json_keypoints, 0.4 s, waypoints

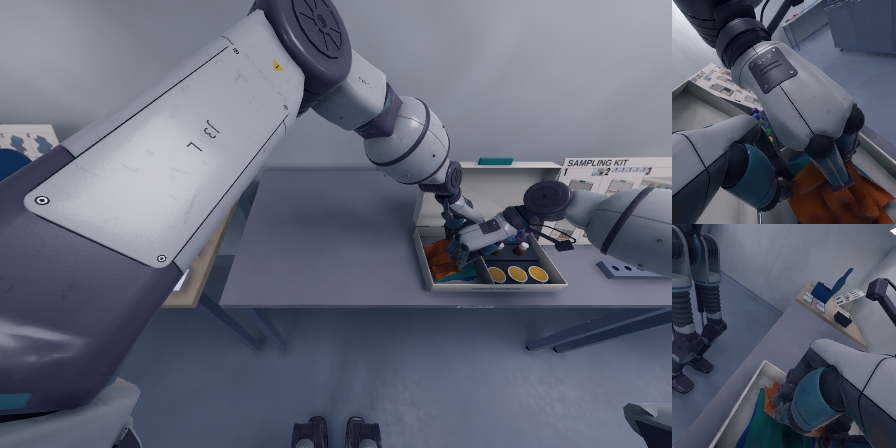R 482 -376 88, 0 0 -100, -1 100 0, 0, tips 21 49 153, 31 63 155, 6 62 154. L 571 -380 89, 0 0 -100, -1 100 0, 0, tips 21 -48 153, 30 -65 156, 6 -56 151. Base. Head 0 50. Camera 134 0 671, 64 0 -77, 0 -100 0
{"right": {"points": [482.8, -376.1, 207.7, 482.5, -385.5, 87.7, 482.3, -365.5, 87.8], "thumb": [20.9, 48.9, 153.5], "index": [31.4, 62.5, 155.0], "middle": [6.3, 62.5, 153.6]}, "left": {"points": [571.4, -380.1, 208.8, 570.9, -370.2, 88.8, 571.1, -390.2, 88.8], "thumb": [20.6, -48.1, 153.2], "index": [30.0, -65.1, 155.7], "middle": [6.2, -55.7, 150.9]}, "base": [0.0, 0.0, 0.000], "head": [0.000, 0.873]}

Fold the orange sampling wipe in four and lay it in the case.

{"right": {"points": [482.2, -407.6, 195.0, 481.8, -417.4, 75.0, 481.6, -397.4, 75.0], "thumb": [24.7, 78.9, 140.8], "index": [28.9, 41.7, 145.9], "middle": [6.1, 56.0, 149.7]}, "left": {"points": [570.5, -411.2, 196.6, 570.4, -401.7, 76.6, 570.5, -421.7, 76.6], "thumb": [25.0, -77.9, 140.5], "index": [28.9, -42.1, 145.1], "middle": [6.6, -53.1, 149.4]}, "base": [0.0, 0.2, 0.000], "head": [-0.002, 0.873]}
